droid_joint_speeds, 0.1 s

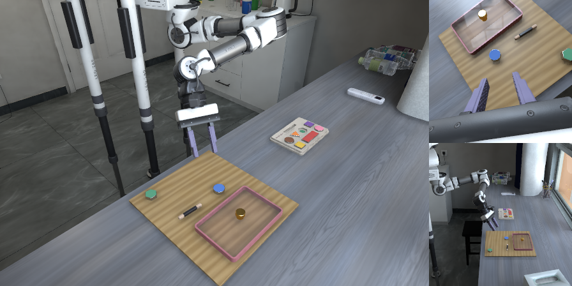R joints 0 103 95 119 116 72 -81, 549 -456 868, 41 -40 -82, -71 -71 -1, 44. Torso joints 554. Base. Camera 838 -1024 1362, -34 73 -59, 91 42 0

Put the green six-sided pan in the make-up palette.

[0.52, -0.13, 0.04, -0.35, 0.09, -0.07, 0.03, 0.60, 0.000, 0.000, 0.000, 0.00]
